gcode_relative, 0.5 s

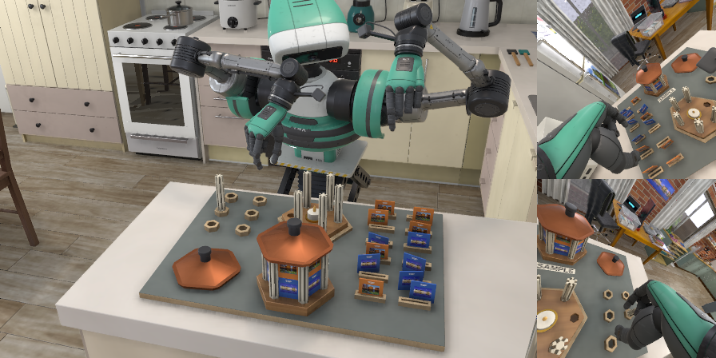R 467 48 163, 1 -1 -100, 92 -39 1, 19, tips 15 23 124, 15 70 125, 6 45 71, -10 41 64, -21 39 58. L 401 331 289, -1 2 -100, -99 -12 1, 29, tips 15 -16 124, 15 -77 126, 6 -43 74, -10 -40 66, -22 -39 60. Base. Camera 1479 558 718, -79 -40 -47, -43 90 -3

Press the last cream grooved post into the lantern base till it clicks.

T1 G91 G1 X36.4 Y-89.6 Z-4.5 A0.0 B0.9 C2.4 S18.2
T1 M100 (middle) 0.0 0.1 1.6
T1 M100 (ring) 0.1 -1.1 0.7
T1 M100 (little) -0.3 0.0 2.0
T2 G91 G1 X0.0 Y0.0 Z0.0 A0.0 B0.0 C0.0 S29.5
